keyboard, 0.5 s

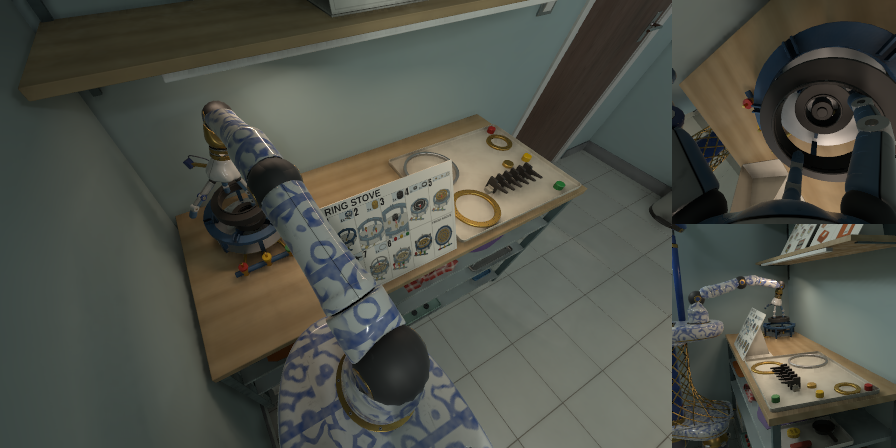R -323 629 565, -15 95 -27, 50 31 81, 142, tips 0 -109 127, 57 57 146, -55 57 146. Base. Camera 1600, 0 79 61, 100 0 0

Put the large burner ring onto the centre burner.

> d1 f10 w2 i1 middle 1 0 0
